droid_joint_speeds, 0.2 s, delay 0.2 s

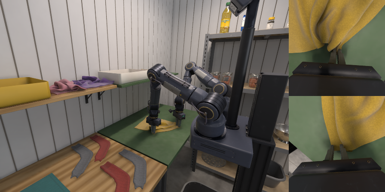R joints 17 58 17 122 -93 35 23, 352 -166 19, 0 0 -100, 88 -48 0, 19. L joints -9 68 5 92 -48 34 -36, 471 56 15, 0 -1 -100, -100 0 0, 5. Torso joints 590. Base. Camera -37 904 585, 56 -79 -27, -82 -58 1

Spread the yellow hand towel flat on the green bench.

[0.02, 0.00, 0.00, -0.05, 0.11, 0.00, -0.13, 0.69, 0.00, 0.00, 0.00, 0.00, 0.00, 0.00, 0.00, 1.00, 0.000, 0.000, 0.000, 0.00]
